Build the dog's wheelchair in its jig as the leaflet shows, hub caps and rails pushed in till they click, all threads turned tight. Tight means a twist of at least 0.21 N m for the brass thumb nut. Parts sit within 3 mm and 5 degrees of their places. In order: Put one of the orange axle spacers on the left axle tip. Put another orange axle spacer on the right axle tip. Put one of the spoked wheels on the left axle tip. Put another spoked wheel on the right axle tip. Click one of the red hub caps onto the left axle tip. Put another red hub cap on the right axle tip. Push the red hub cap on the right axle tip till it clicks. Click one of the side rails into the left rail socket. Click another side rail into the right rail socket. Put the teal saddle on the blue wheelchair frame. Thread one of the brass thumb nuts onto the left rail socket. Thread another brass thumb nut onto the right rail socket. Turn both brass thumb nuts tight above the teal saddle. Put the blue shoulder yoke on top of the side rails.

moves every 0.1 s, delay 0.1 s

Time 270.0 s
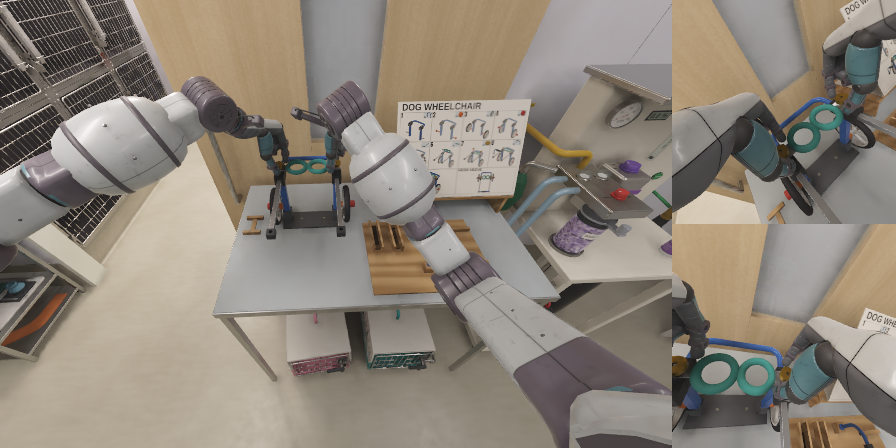C547 R494601407484598513530493595019t522531654i522586655m509554592e566618314 L453602405518598502472507404020t521470653i522414655m509446593e358568297 E497547

R506502501500492500500 L494500499500492500500
R507502501500486499500 L494500499500486500500
R506501501499481499500 L496499499500481500500
R505501501499475500500 L497499499500475500500
R505500502500471500500t498500501 L498499499500471500500
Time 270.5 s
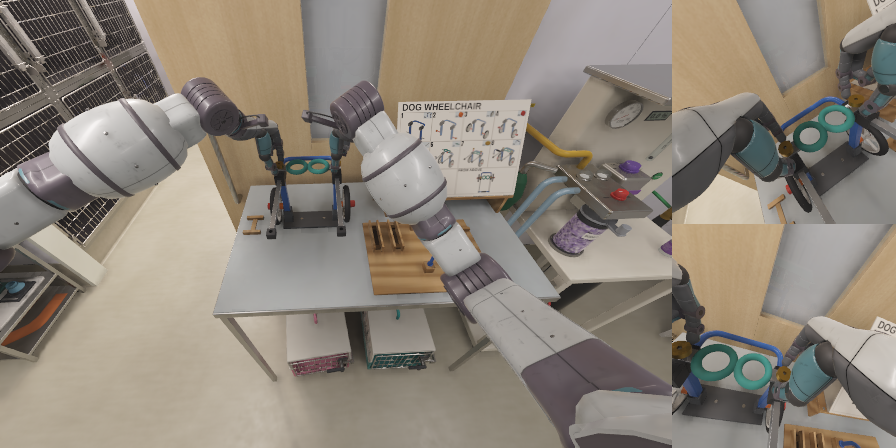C547 R496601408483598509511493599020t522530653i522586655m509554592e572617313 L451602405518598505490507401020t521470653i522414655m509446593e358568297 E497547

R504500502500469500500 L499500499500470500500e513503513
R503501502500470500500 L501500499500470500500
R501501502500473500500 L501501499500473500500
R500501502500478500500t499500500 L501500499500478501500
R499501501500484501500 L501500500500484501500
